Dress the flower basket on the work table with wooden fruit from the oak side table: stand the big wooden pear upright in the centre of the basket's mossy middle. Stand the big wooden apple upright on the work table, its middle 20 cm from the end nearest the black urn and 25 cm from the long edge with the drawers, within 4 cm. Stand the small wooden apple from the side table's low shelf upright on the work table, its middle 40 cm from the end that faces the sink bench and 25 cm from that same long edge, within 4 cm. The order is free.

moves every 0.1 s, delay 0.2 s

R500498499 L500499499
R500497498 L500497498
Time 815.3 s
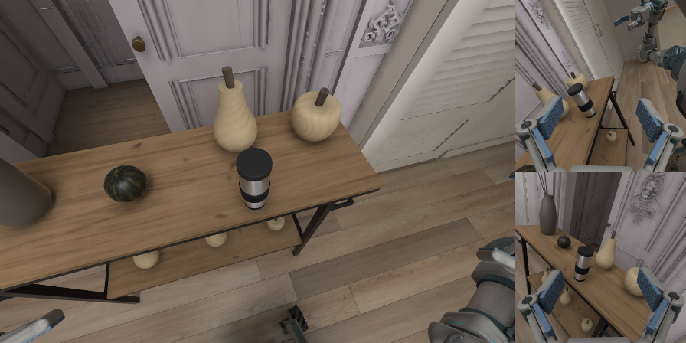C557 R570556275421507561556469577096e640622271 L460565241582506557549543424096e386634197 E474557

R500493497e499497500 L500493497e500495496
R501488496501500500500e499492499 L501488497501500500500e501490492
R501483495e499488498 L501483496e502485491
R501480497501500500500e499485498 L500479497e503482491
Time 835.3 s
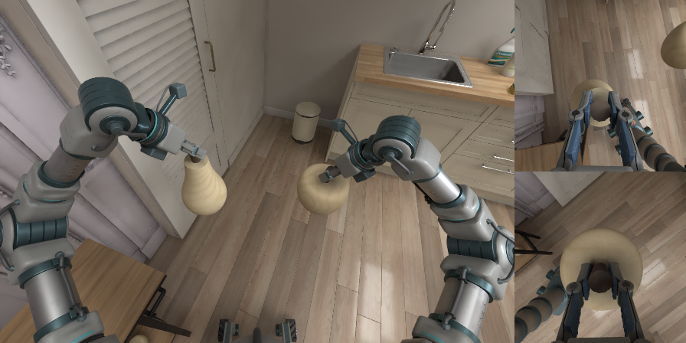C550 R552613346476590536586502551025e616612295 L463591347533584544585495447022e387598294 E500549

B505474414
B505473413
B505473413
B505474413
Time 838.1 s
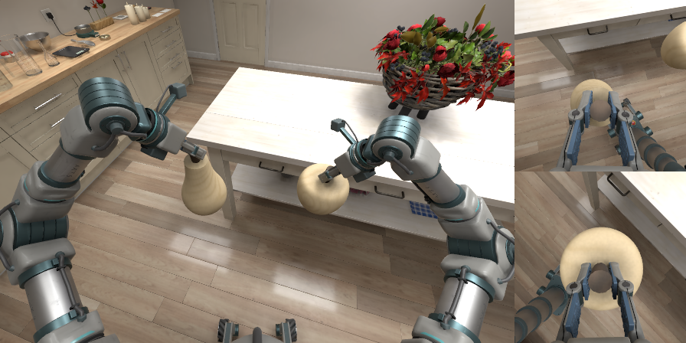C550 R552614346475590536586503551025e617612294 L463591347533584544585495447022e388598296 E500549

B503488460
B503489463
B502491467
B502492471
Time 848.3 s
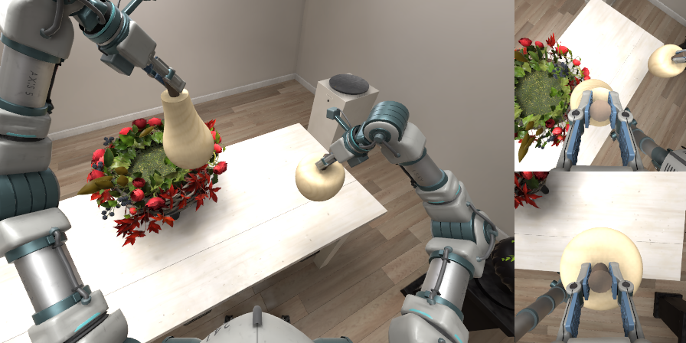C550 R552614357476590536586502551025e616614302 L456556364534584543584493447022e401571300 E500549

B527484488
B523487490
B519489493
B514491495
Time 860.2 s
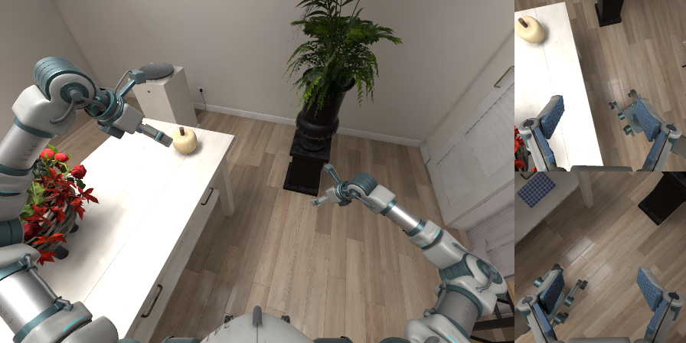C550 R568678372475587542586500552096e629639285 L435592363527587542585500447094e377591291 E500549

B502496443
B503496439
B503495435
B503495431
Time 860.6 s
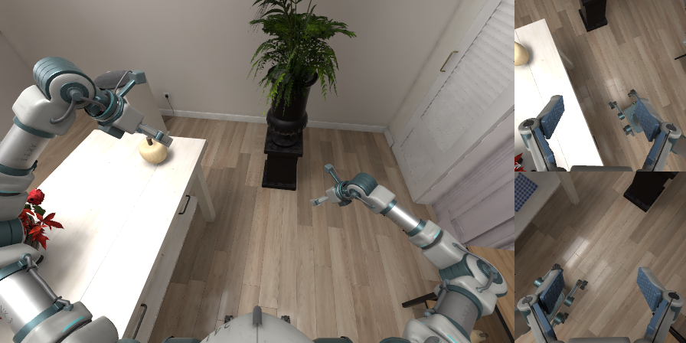C550 R568678372475587542586500552096e629639285 L435592363527587542585500447094e377591291 E500549

B503495428
B503494426
B503494423
B503494420
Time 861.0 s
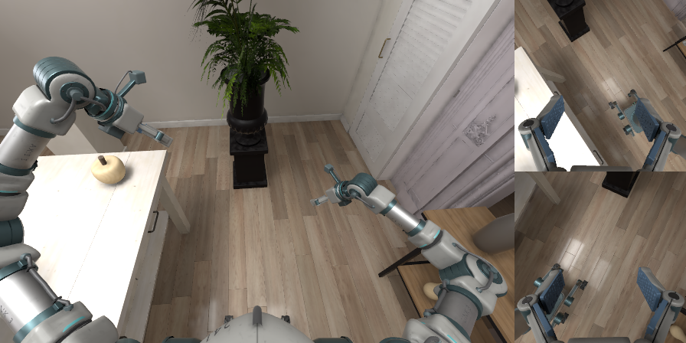C550 R568678372475587542586500552096e629639285 L435592363527587542585500447094e377591291 E500549

B503494419
B503494418
B504494417
B504494416
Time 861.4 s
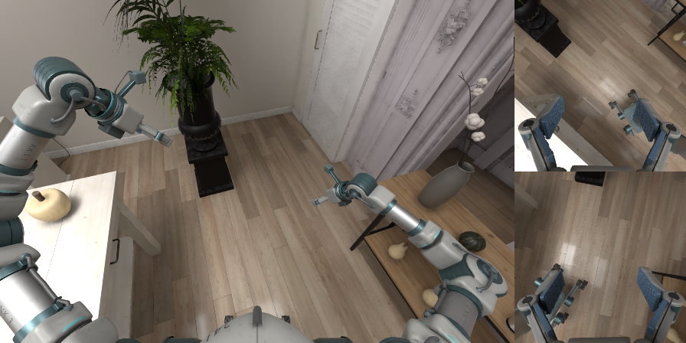C550 R568678372475587542586500552096e629639285 L435592363527587541585500447094e377591291 E500549

B503493415
B503493415
B504494416
B504494416
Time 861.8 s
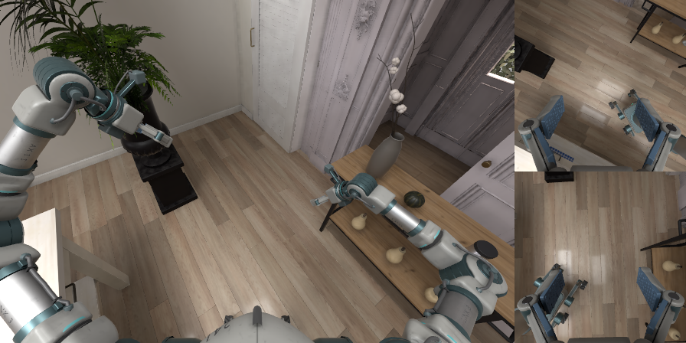C550 R568678372475587542586500552096e629639284 L435592363527587541585500447094e377591291 E500549

B503494417
B503494419
B503494421
B503494424
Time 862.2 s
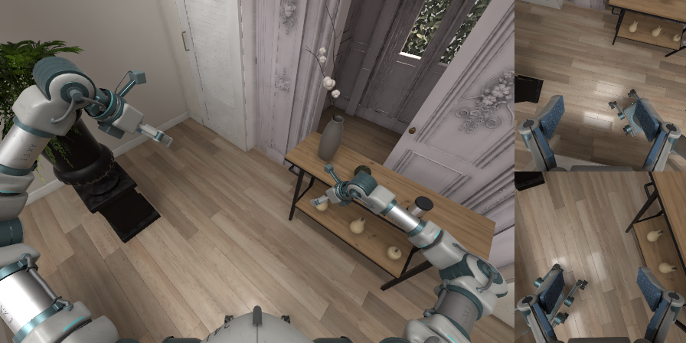C550 R568679372475587542586500552096e629639284 L435592363526587541585500447094e377591291 E500549

B503494427
B503495429
B503495432
B503495436
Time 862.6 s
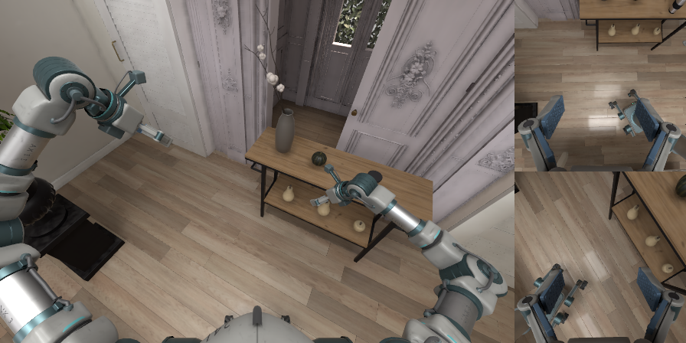C550 R568678372475587542586500552096e629639285 L435592363526587542585500447094e377591291 E500549

B503496440
B502496444
B502496448
B502497453
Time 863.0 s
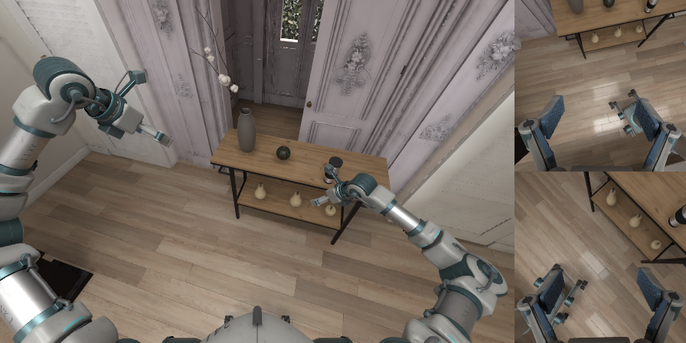C550 R568679372474587542586500552096e629639285 L434592363526587542585500447094e377591291 E500549

B502497458
B501497463
B501498468
B501498473
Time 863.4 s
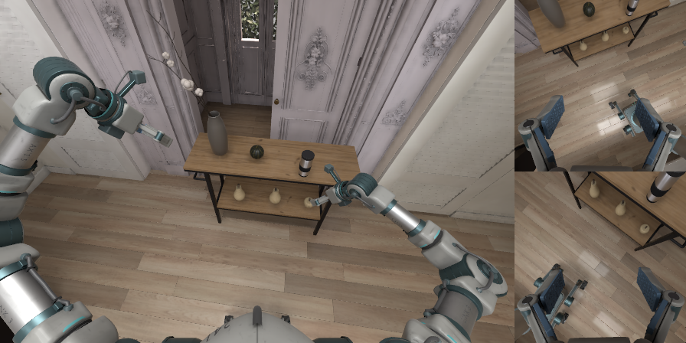C550 R568679372474587542586500552096e628639285 L434592363526587542585500447094e376591291 E500549

B501498478
B501499484
B501500490
hold
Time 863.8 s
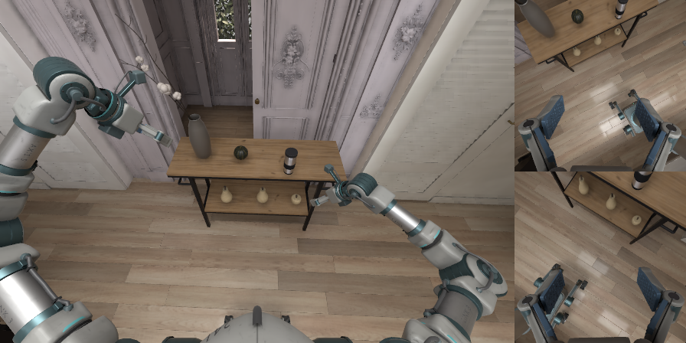C550 R568678372474587542586500552096e629639285 L434592363526587542585500447094e377591291 E500549

hold
hold
hold
hold
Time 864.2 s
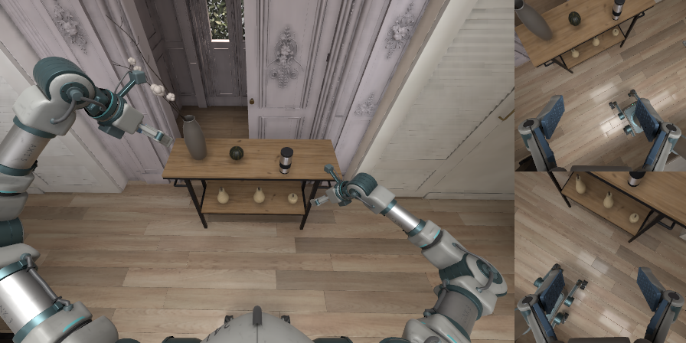C550 R568679372474587542586500552096e628639285 L434592363526587542585500447094e377591291 E500549

hold
R500502495 L499511498
R501506491500500500497 L498524498
R501510487 L497536498500501500500
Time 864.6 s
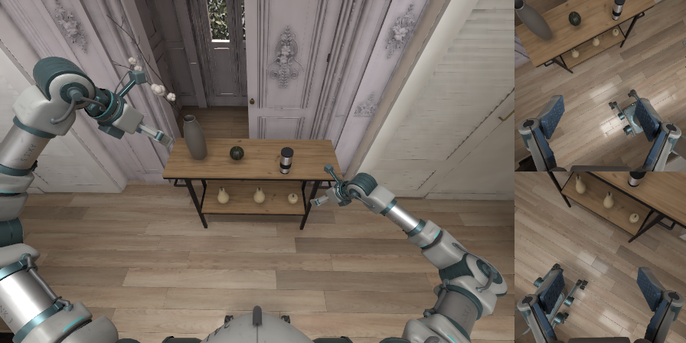C550 R568678372475587542586500552096e629639285 L435592363526587542585500447094e377591291 E500549

R500512484500499500496 L496544498
R501516482 L496549498500501500500
R501518480500500500497 L496549498500501499500
R502519478499500500500 L497549498500501499500
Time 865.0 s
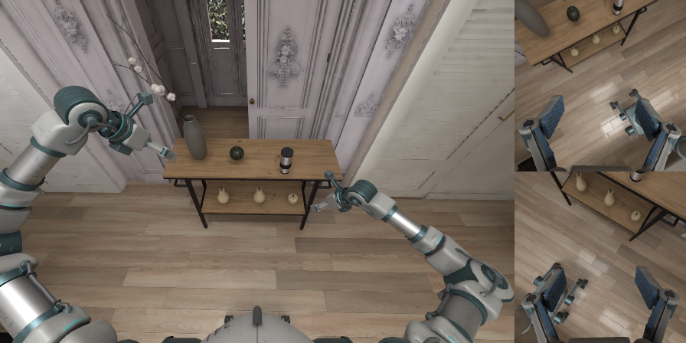C550 R568683367475587542585500552091e631640281 L433607363526587542584500446094e372599288 E500549

R502519478 L496550497500501500500e491518489
R502520478 L496550495500501500500e491516487
R502520478500499500495 L497550492501501500500e492516487
R502519478 L498549490501501500500e493516488
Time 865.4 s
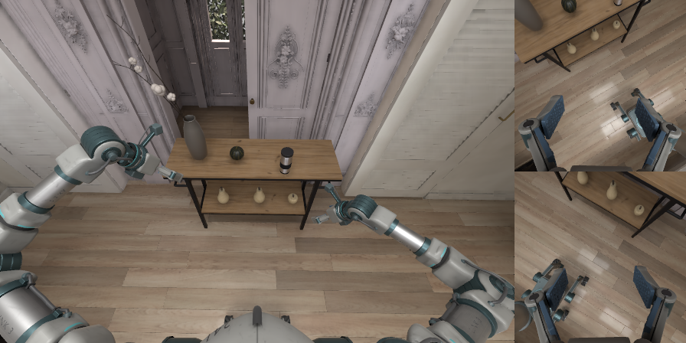C550 R569692359475588541585500552088e634641275 L432630363527587541583500445094e367608283 E500549

R502519478499499500500 L498548488500501500500e494515489
R502520479 L498548485e493514487
R502520479499500500495 L498548483500501500496e495512487
R502519478 L498547481
